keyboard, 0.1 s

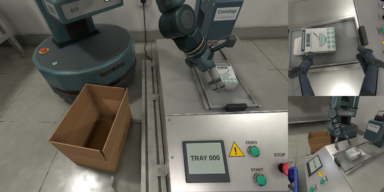R 216 317 363, 64 76 2, -8 9 -99, 87, tips 0 -53 123, 10 49 124, -10 49 124. Camera 614, -4 74 67, 100 5 0

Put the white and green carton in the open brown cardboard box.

> a3 r1 w12 i1 q1 z19 index 0 3 -1 middle 0 3 -1
